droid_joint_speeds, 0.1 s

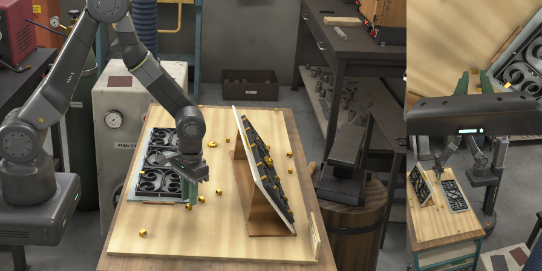R joints -8 41 99 -1 40 -32, 505 -4 49, 0 -1 -100, -65 76 0, 24. Torso joints 501. Base. Camera 577 -1251 858, -3 90 -44, 100 4 3

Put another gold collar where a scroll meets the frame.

[-0.02, 0.08, 0.05, 0.00, -0.13, 0.02, 0.78, 0.000, 0.000, 0.000, 0.00]
